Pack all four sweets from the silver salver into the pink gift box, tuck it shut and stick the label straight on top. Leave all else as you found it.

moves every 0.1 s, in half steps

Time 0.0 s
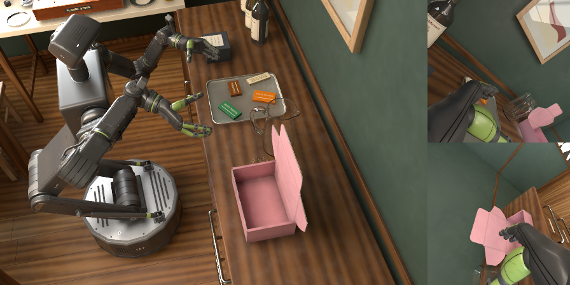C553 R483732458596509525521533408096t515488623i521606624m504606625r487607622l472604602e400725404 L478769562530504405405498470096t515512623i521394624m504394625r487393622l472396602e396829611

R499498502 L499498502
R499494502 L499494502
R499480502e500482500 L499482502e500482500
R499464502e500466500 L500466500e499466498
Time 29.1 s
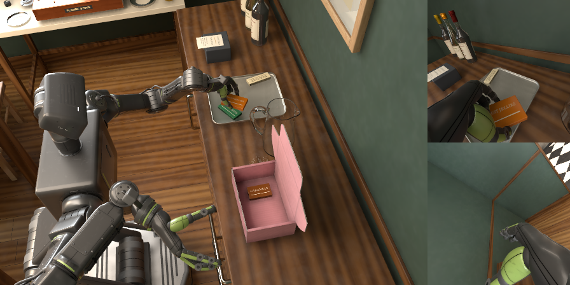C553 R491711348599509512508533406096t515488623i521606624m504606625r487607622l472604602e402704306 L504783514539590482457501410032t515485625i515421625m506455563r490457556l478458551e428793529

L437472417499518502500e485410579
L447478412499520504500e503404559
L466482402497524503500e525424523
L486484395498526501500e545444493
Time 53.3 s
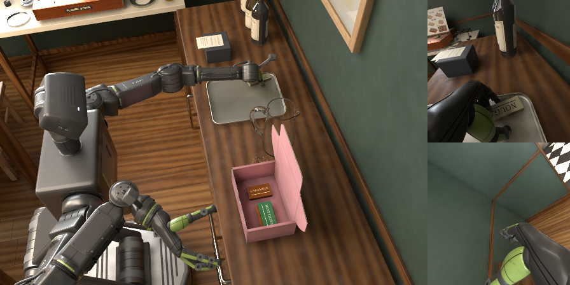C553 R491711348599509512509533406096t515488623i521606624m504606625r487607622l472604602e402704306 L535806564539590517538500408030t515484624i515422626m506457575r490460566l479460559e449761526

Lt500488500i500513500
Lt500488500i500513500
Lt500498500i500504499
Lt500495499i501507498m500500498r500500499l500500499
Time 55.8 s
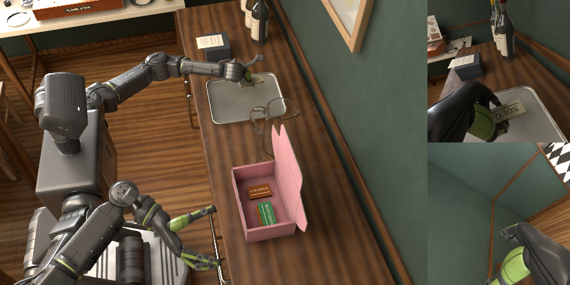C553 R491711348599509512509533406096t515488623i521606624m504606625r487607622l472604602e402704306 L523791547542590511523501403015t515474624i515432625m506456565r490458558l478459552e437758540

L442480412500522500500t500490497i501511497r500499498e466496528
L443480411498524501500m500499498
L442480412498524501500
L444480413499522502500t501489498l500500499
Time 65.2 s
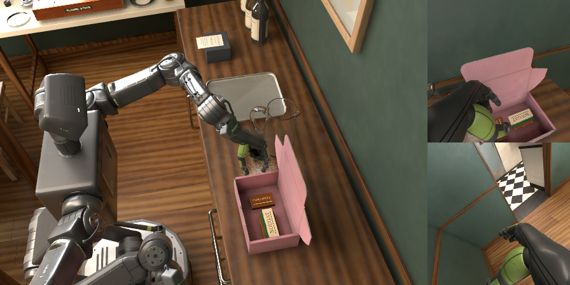C553 R491724293582551472451535420096t515488623i521606624m504606625r487607622l472604602e399712301 L520750419504589454401496484021t515478625i515427626m507457575r490460566l479461559e459728504

R468530442534510497500e464532486 L515442593513500505500
R471526459535510493500e470534488 L525450595513500505500
R478524474535508493500 L534462592513500505500
R484522483536508491500 L550486584510500503500
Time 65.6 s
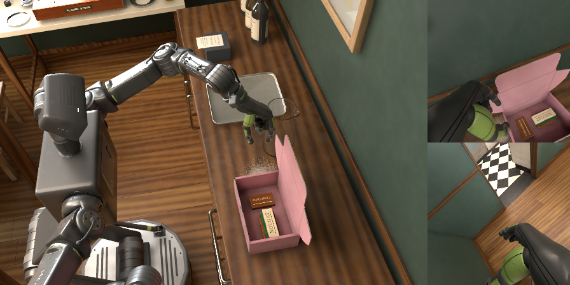C553 R486730283582553481449556435096t515488623i521606624m504606625r487607622l472604602e392720298 L525740439500593463402494484021t515478625i515427626m507457575r490460566l479461559e455723509

R486522490536508489500 L564512573506500502500
R488522497536508489500 L568542555504500501500
R491520502536508491500 L565554536e515524481
R494518507536506491500 L552550522
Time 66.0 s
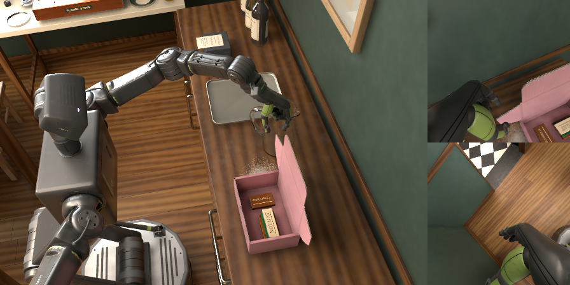C553 R484735282586550491451576456096t515488623i521606624m504606625r487607622l472604602e389726296 L540747450499594466402493484021t515478625i515427626m507457575r490460566l479461559e457727506

R497516510536506491500 L535532515
R500514516535508493500 L514514508
R503514519535508493500
R506514524535506493500
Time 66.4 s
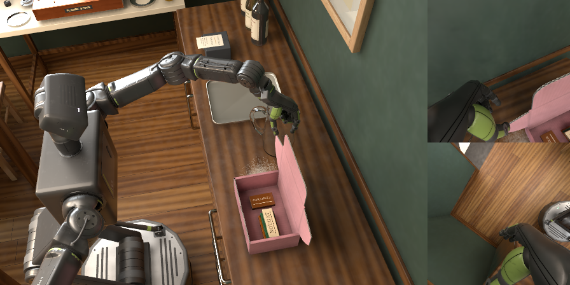C553 R485739285589546499455587481096t515488623i521606624m504606625r487607622l472604602e388729296 L545752452499594466402493484021t515478625i515427626m507457575r490460566l479461559e459729505

R508512525535506493500 L498498501
R511512528536508495500
R512510532536508497500
R516508535536506497500
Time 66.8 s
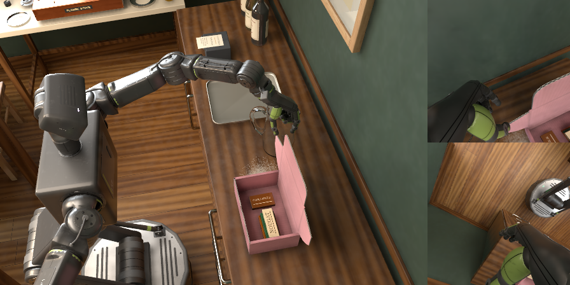C553 R487742291591541506459591508096t515488623i521606624m504606625r487607622l472604602e390732295 L545752452499594466402493484021t515478625i515427626m507457575r490460566l479461559e459729504

R517508538538506498500
R519506538537506499500
R520506541537506501500
R524504543537506501500
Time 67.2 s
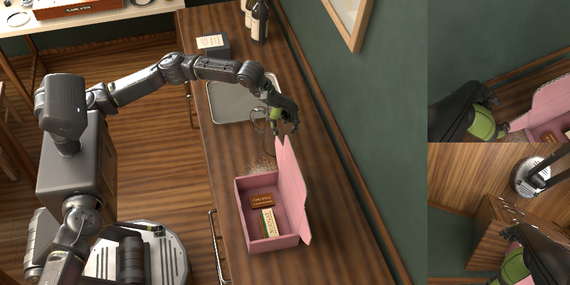C553 R492744299592537513460585535096t515488623i521606624m504606625r487607622l472604602e393735294 L545752452499594466402493484021t515478625i515427626m507457575r490460566l479461559e459729505

R523502545537506501500
R525500548536506503500
R527500548536506503500
R529498549536504505500
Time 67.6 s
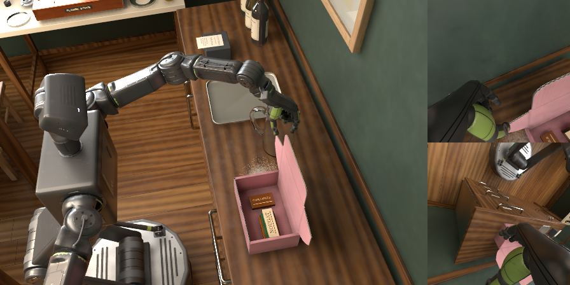C553 R499744309592535519461571559096t515488623i521606624m504606625r487607622l472604602e398737293 L545752452499594466402493484021t515478625i515427626m507457575r490460566l479461559e459729505

R530498551536504505500
R531496554537504508500
R531494554537504508500
R533494556535504509500
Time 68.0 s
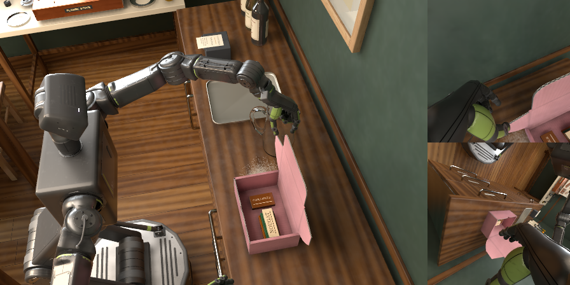C553 R506744320591533526460549577096t515488623i521606624m504606625r487607622l472604602e406741293 L545752452499594466402493484021t515478625i515427626m507457575r490460566l479461559e459729505

R533494556535504509500
R534490559537506510500
R534490559536506512500
R536490561534504511500
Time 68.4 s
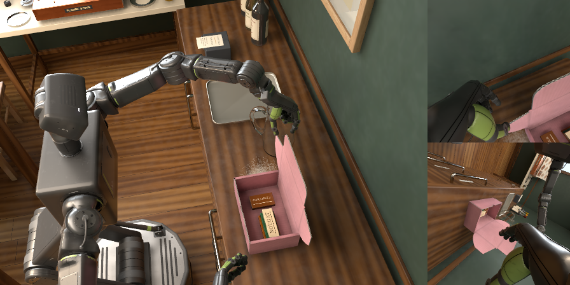C553 R514743332589533532460523589096t515488623i521606624m504606625r487607622l472604602e414745294 L545752452499594466402493484021t515478625i515427626m507457575r490460566l479461559e459729505

R536488561534504511500
R536488561534504511500
R535488563534504513500
R535488565533504515500
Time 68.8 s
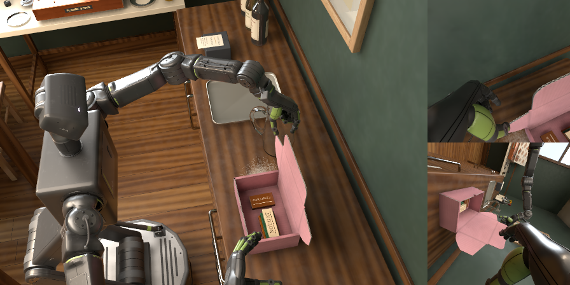C553 R523741345587532538461495592096t515488623i521606624m504606625r487607622l472604602e424750296 L545752452499594466402493484021t515478625i515427626m507457575r490460566l479461559e459729505

R535488565535506515500e540516515
R535488565533506515500e539514516
R532486566533506515500
R532486568533508515500
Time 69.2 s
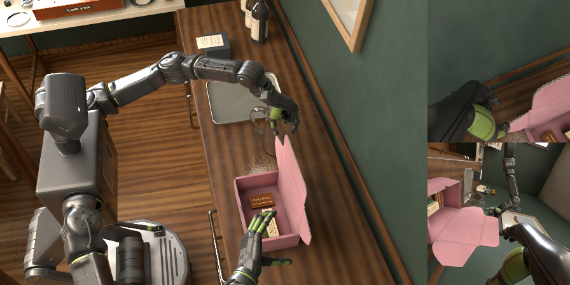C553 R531738359584532543467467589096t515488623i521606624m504606625r487607622l472604602e433753300 L545752452499594466402493484021t515478625i515427626m507457575r490460566l479461559e459729505

R532486566533508515500
R530488566533510515500
R526490565531512514500
R523492564531512514500
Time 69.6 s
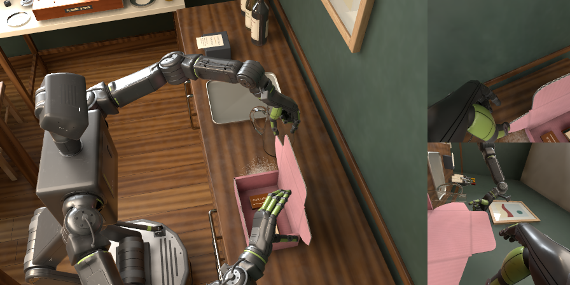C553 R539736373584531545479443579096t515488623i521606624m504606625r487607622l472604602e440757304 L545752452499594466402493484021t515478625i515427626m507457575r490460566l479461559e459729505

R521492563531514514500
R517494562531516514500
R515492560530518512500
R511492559530518510500
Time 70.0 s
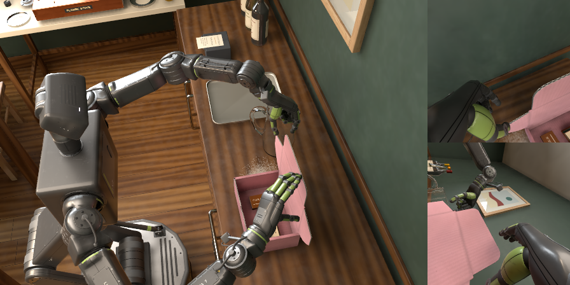C553 R544736385585530543494424565096t515488623i521606624m504606625r487607622l472604602e446760308 L545752452499594466402493484021t515478625i515427626m507457575r490460566l479461559e459729505

R510492556530520510500
R509494554530522510500
R505494551529522510500e535514534
R501498550526524511500
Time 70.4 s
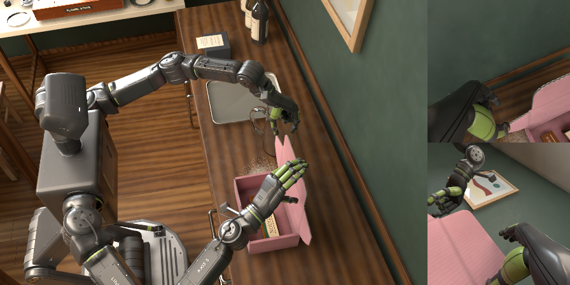C553 R546735396589528536509412546096t515488623i521606624m504606625r487607622l472604602e452761313 L545752452499594466402493484021t515478625i515427626m507457575r490460566l479461559e459729505

R498502545526526511500
R494506540522524512500
R491508533517520513500
R493504519511512507500
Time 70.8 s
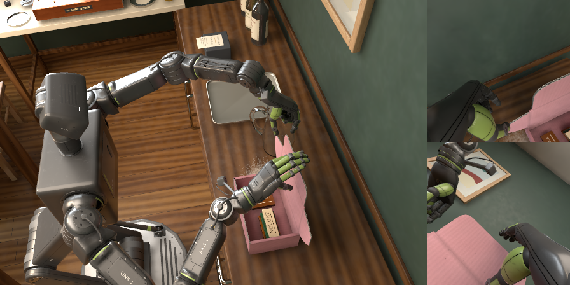C553 R546737405591532526524407528096t515488623i521606624m504606625r487607622l472604602e459765321 L545752452499594466402493484021t515478625i515427626m507457575r490460566l479461559e459729505

hold
hold
hold
hold
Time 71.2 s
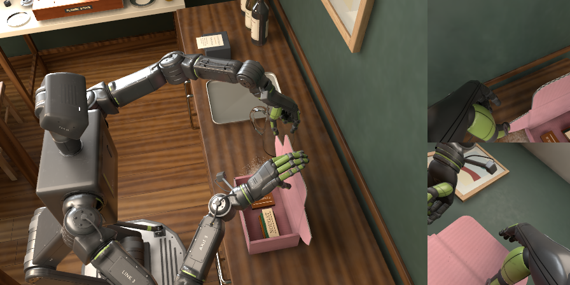C553 R546738405592532525526407526096t515488623i521606624m504606625r487607622l472604602e460766322 L545752452499594466402493484021t515478625i515427626m507457575r490460566l479461559e459729505

hold
R497496503
R495494503
hold
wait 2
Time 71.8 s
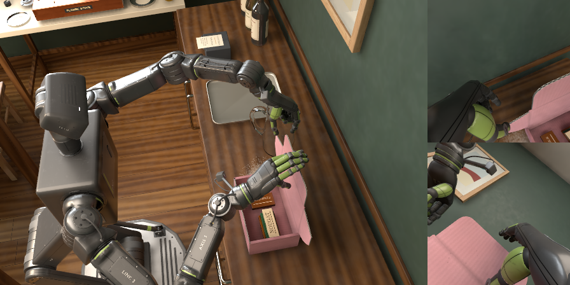C553 R546737405592532525525407526096t515488623i521606624m504606625r487607622l472604602e460765322 L545752452499594466402493484021t515478625i515427626m507457575r490460566l479461559e459729505

R511510497
R523522492499500502500
R522526493
R515524498502500501500
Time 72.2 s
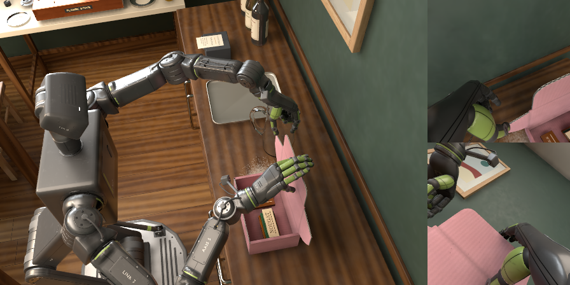C553 R550741404591533525526407526096t515488623i521606624m504606625r487607622l472604602e460768323 L545752452499594466402493484021t515478625i515427626m507457575r490460566l479461559e459729505

R510522501
R505520503e502508507
R498520501
R488522499i501493503
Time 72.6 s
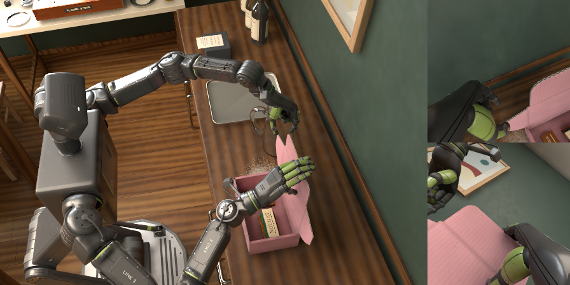C553 R551744404592532525526406524096t515488623i520613621m504606625r487607622l472604602e460770324 L545752452499594466402494484021t515478625i515427626m507457575r490460566l479461559e459729505

R474522497i501491504
R464524495i501487505
R460530494i501485506
R460536494i501482507
